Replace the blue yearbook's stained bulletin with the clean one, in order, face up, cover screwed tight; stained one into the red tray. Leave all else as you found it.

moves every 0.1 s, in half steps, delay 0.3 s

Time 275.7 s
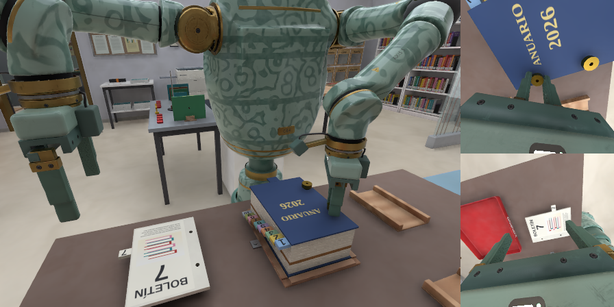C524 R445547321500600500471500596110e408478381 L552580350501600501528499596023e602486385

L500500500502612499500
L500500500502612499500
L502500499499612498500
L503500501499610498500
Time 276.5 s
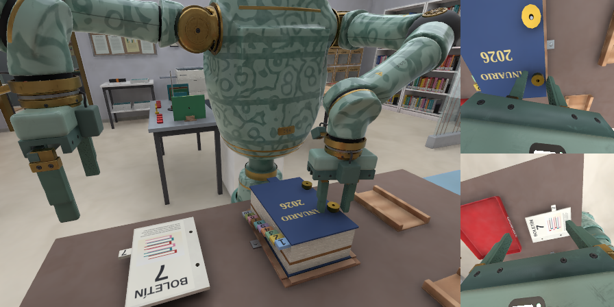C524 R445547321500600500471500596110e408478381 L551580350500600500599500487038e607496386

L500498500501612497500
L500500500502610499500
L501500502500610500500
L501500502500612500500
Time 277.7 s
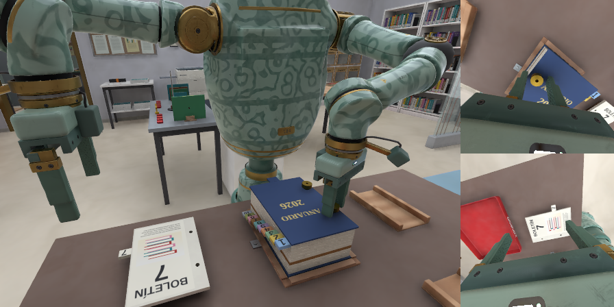C524 R446547321500600500471500596110e408478381 L551580350500600500418500443038e610508389

L500498500500612500500
L501500502499610498500
L501500502501610497500
L501500502502612499500
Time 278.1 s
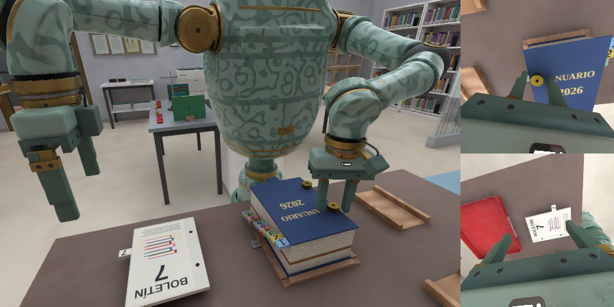C524 R446547321500600500471500596110e408478381 L551579350500600500402500520038e610511390

L501500502500598500477
L500500500500520500500
L500498500500438500500
L500498500498394501500
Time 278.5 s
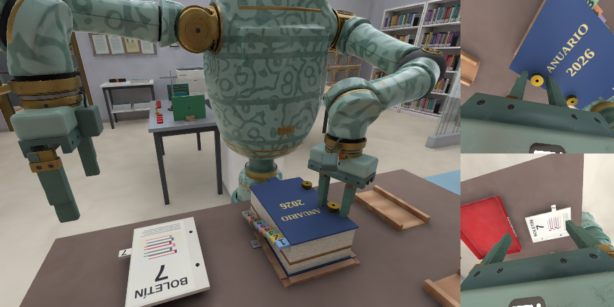C524 R445547321500600500471500596110e408478381 L551580350500600501445500584038e610514391

L500498500498386501500
L500498500498386501500
L500498500498386501500
L500498500498384501500
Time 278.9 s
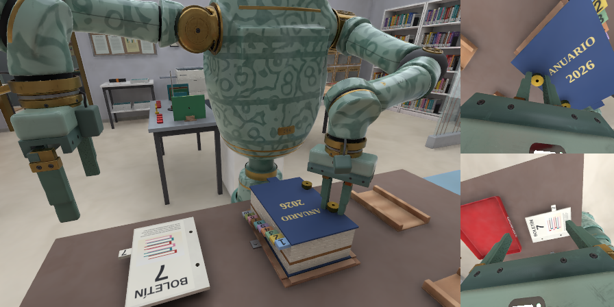C524 R446547321500600500471500596110e408478381 L551580350500600500416500555023e610513391

L500498500499384503500
L500498500499386503500e500478494
L500498500499386503500
L500498500498384501500
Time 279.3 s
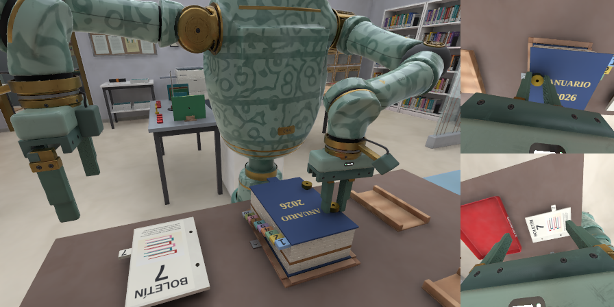C524 R445547321500600500471500596110e408478381 L551580350500600500403500476023e610510390

L500498500498384501500
L500498500499386503500
L500498500499386503500
L500498500498386501500
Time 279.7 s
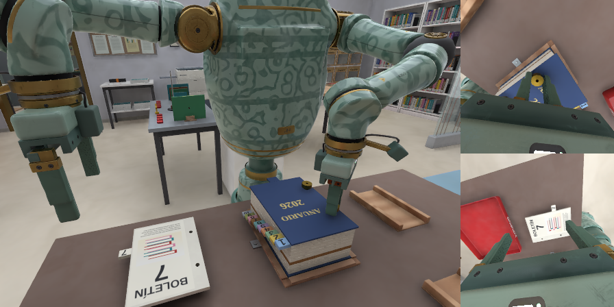C524 R445547321500600500471500596110e408478381 L551580350500600500452500412023e610506389

L500498500498386501500e496474493
L498498501498386501500
L498498501498386501500
L498498501498386501500
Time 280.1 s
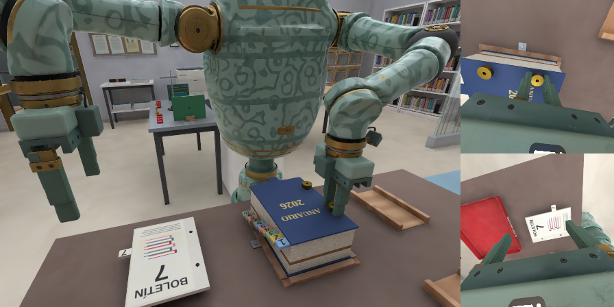C524 R446547321500600500471500596110e408478381 L552580350500600500532500405023e610503388

L498498501498386501500
L498498501498384501500
L498498501498384501490
L498498501499386503500e487472494
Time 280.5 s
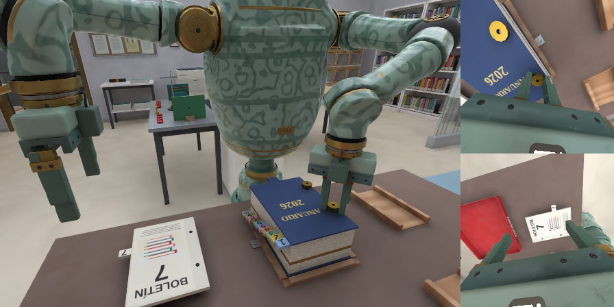C524 R446547321500600500471500596110e408478381 L552580350500600500591500458023e608498387

L498498501499386503500
L498498501499386503500
L498498501499386503500
L496498499499386503500
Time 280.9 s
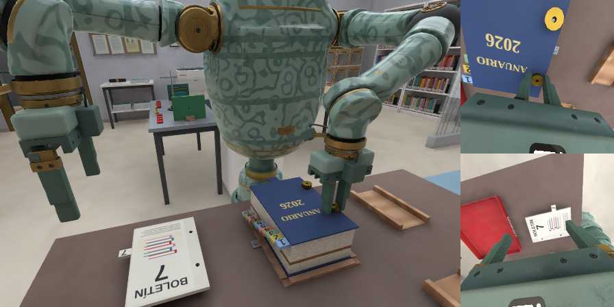C524 R446547321500600500471500596110e408478381 L552580350501600500592499539023e606493386

L496498499499392503500
L496498499499430503500
hold
hold
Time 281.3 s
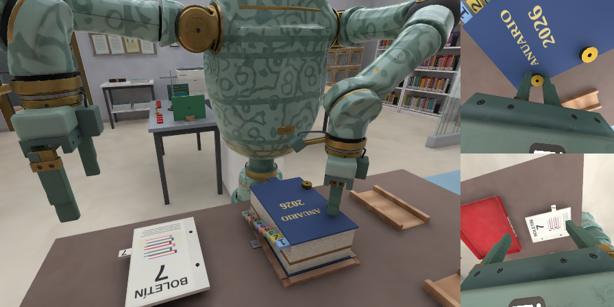C524 R446547321500600500471500596110e408478381 L552580350501600501535499594023e604488385

hold
L500500500500500500500
hold
hold
hold
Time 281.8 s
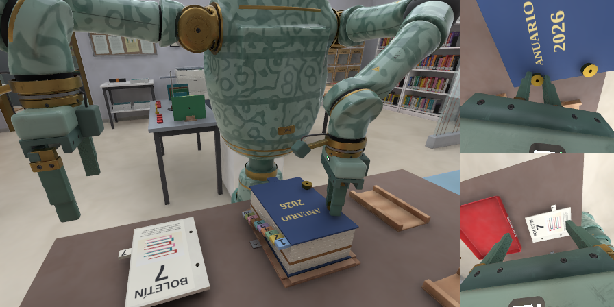C524 R446547321500600500471500596110e408478381 L552580350501600501514499599023e602486385

L500500500500500500500
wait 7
L498498501498548501515
L498498501498594501500
L498498501498614501500
L500500500500614500500
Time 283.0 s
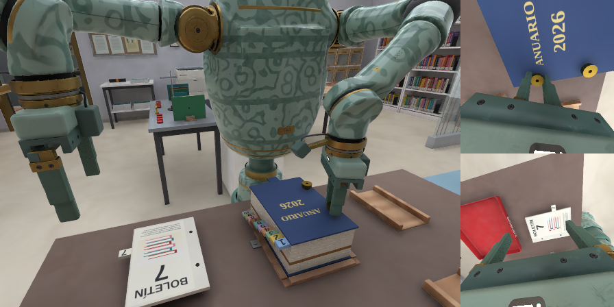C524 R445547321500600500471500596110e408478381 L552580350501600501513499599023e602486385

L500500500500614500500
L502500499499614498500
L501500502499614498500
L501498502501614497500
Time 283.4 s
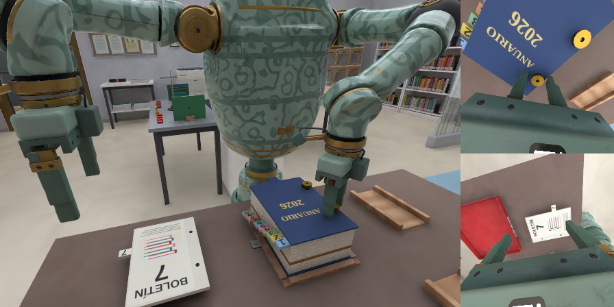C524 R446547321500600500471500596110e408478381 L551579350500600500576500565038e606491385

L501498502501614497500
L500500500500614500500
L500500500500614500500
L501500502499614498500e503514503
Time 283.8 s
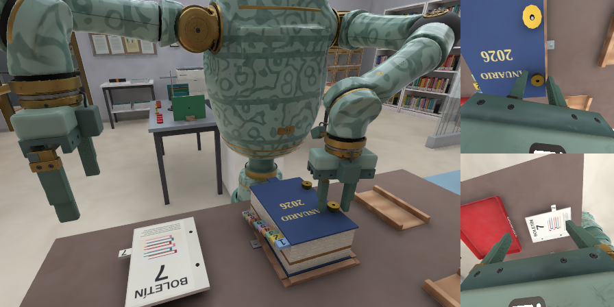C524 R446547321500600500471500596110e408478381 L551579350500600500599500488038e608497386

L501500502499614498500
L500500500501616497500
L500500500502614499500
L500498500500614500500
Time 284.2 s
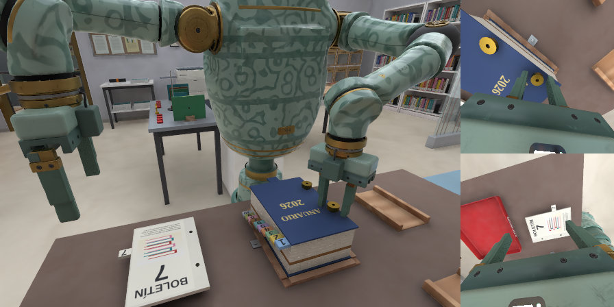C524 R446547321500600500471500596110e408478381 L551579350500600500559500420038e609501387

L503498501500614500500
L501500502499616498500
L500500500499614498500
L498500501500614500500
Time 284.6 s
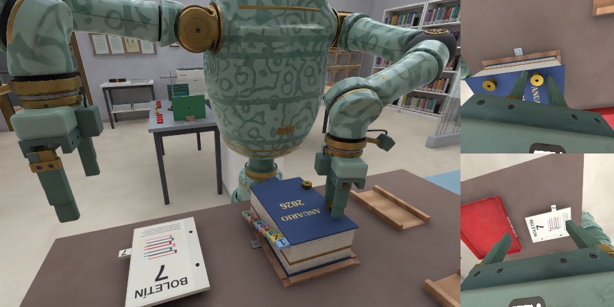C524 R445547321500600500471500596110e408478381 L551579350500600500481500402038e610505388

L501498502500614500500
L501498502500614500500
L501500502499614498500
L500500500499614498500
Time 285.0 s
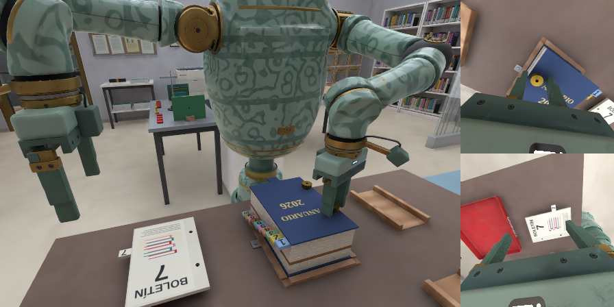C524 R445547321500600500471500596110e408478381 L551579350500600500415500447038e610509390

L500500500500614500500
L500498500502614499500
L501500502501614497500
L501498502500600500477
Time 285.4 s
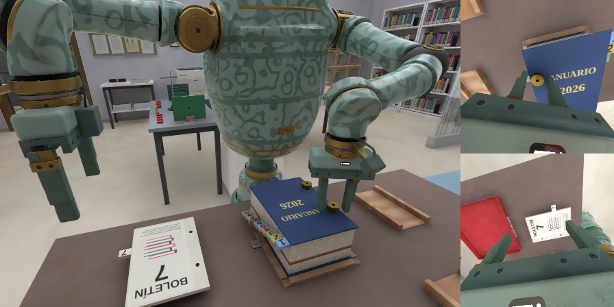C524 R445547321500600500471500596110e408478381 L551579350500600500403500526038e610512391

L500500500500524500500
L500500500500440500500
L500500500498394501500e502480493
L500500500498386501500
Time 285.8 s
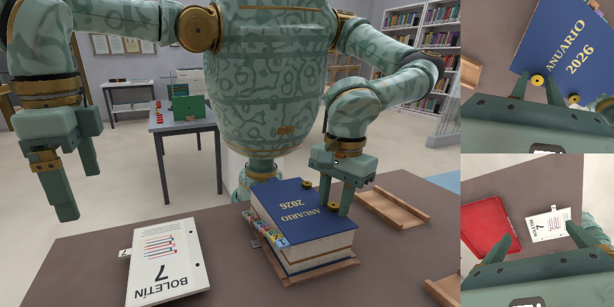C524 R445547321500600500471500596110e408478381 L551579350500600500450500587024e610515392

L500500500498386501500
L500500500498386501500
L500500500499384503500
L500500500499384503500
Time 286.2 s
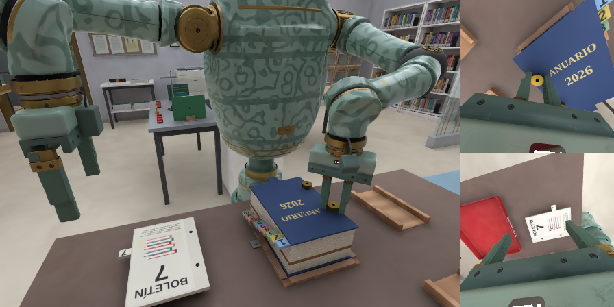C524 R446547321500600500471500596110e408478381 L551579350500600500411500545023e610512391

L500500500499386503500
L500500500500386500500
L500500500498386501500
L500500500499384503500
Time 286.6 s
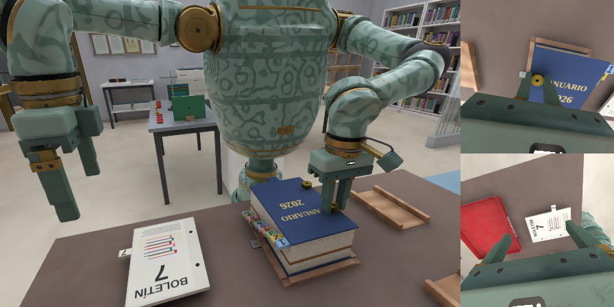C524 R445547321500600500471500596110e408478381 L551579350500600500406500465023e610509390

L500500500499384503500e500476494
L500500500498386501500
L500500500498386501500
L500500500498386501500
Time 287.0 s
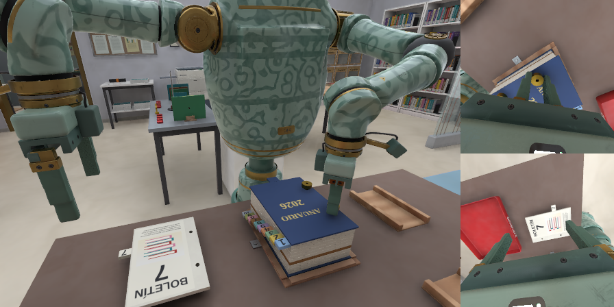C524 R445547321500600500471500596110e408478381 L551579350500600500462500408023e610506389

L500500500498386501500
L500500500498386501500
L500500500498384501500
L498500501498386501500
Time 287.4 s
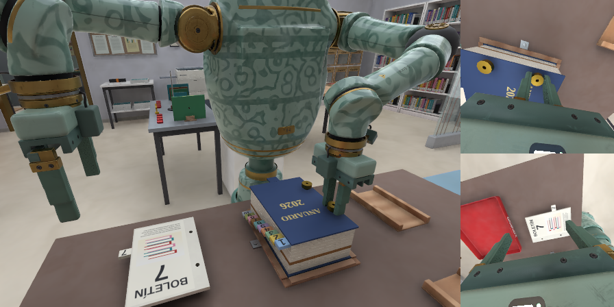C524 R446547321500600500471500596110e408478381 L552579350500600500542500409023e609501388

L498500501498386501500
L498500501499386503500e489472493
L498500501499384503500
L498500501499384503500
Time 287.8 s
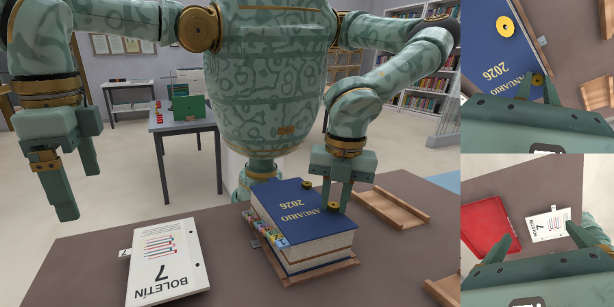C524 R446547321500600500471500596110e408478381 L552579350500600500595500469023e608498387

L498500501499386503500
L498500501499386503500
L498498501499386503500
L498498501499394503500
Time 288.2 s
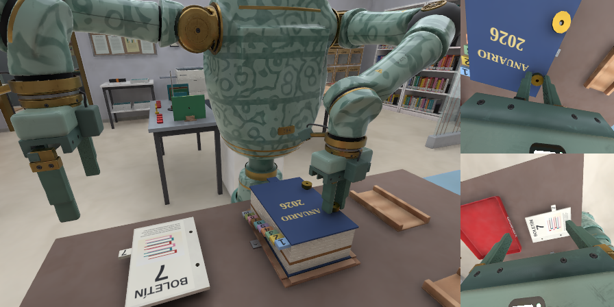C524 R446547321500600500471500596110e408478381 L552579350500600500587500549023e606492386

L497500499498432501500
L497500499498472501500
hold
hold
